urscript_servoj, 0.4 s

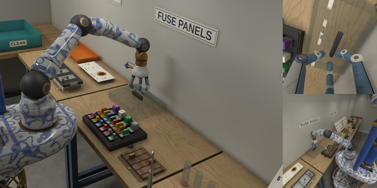R joints -33 55 -44 76 39 64 -5, 615 77 107, 0 0 -100, 98 -18 0, 32, tips 0 -24 146, 21 12 146, -21 12 146. Torso joints 541. Base. Camera -242 -1103 874, 52 71 -48, 82 -56 7
servoj([-0.5768, 0.9557, -0.7686, 1.3330, 0.6775, 1.1238, -0.0932])
rq_move(198)
set_thumb([0.000, -0.024, 0.146])
set_index([0.021, 0.012, 0.146])
set_middle([-0.021, 0.012, 0.146])
set_torso([0.541])
set_base([0.000, 0.000, 0.0000])

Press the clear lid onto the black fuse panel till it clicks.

servoj([-0.5452, 1.0198, -0.7058, 1.1991, 0.6572, 1.1453, -0.1913])
set_middle([-0.020, 0.012, 0.146])
